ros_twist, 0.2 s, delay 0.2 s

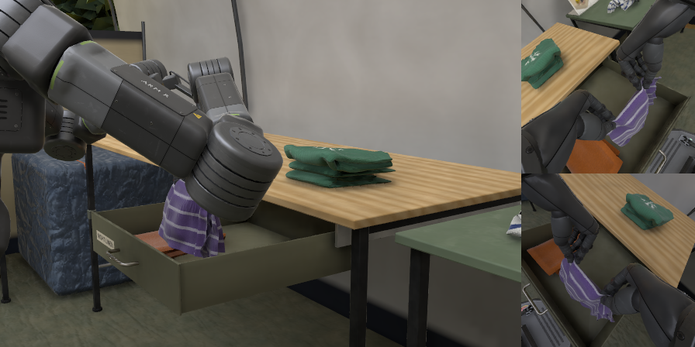R 381 -69 837, -30 15 -94, 89 40 -22, 0, tips 16 41 125, 22 54 127, 5 57 124, -11 45 119, -27 50 109. L 379 46 838, -29 -15 -95, -90 38 21, 0, tips 18 -44 124, 22 -56 127, 4 -52 124, -12 -47 122, -27 -49 109. Base. Camera -111 -1040 1062, 52 83 -18, 85 -53 0

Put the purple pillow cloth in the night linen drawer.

right_twist: {linear: {x: -0.081, y: 0.000, z: -0.045}, angular: {x: -0.03, y: 0.22, z: -0.01}}
right_gripper: {position: 0.000}
right_thumb: {thumb_x: 0.000, thumb_y: 0.000, thumb_z: 0.000}
right_index: {index_x: 0.000, index_y: 0.000, index_z: 0.000}
right_middle: {middle_x: 0.000, middle_y: 0.000, middle_z: 0.000}
right_ring: {ring_x: 0.000, ring_y: 0.000, ring_z: 0.000}
right_little: {little_x: 0.000, little_y: 0.000, little_z: 0.000}
left_twist: {linear: {x: -0.083, y: 0.001, z: -0.046}, angular: {x: 0.02, y: 0.20, z: 0.00}}
left_gripper: {position: 0.000}
left_thumb: {thumb_x: 0.000, thumb_y: 0.000, thumb_z: 0.000}
left_index: {index_x: 0.000, index_y: 0.000, index_z: 0.000}
left_middle: {middle_x: 0.000, middle_y: 0.000, middle_z: 0.000}
left_ring: {ring_x: 0.000, ring_y: 0.000, ring_z: 0.000}
left_little: {little_x: 0.000, little_y: 0.000, little_z: 0.000}
cmd_vel: {linear: {x: 0.000, y: 0.000}, angular: {z: 0.00}}
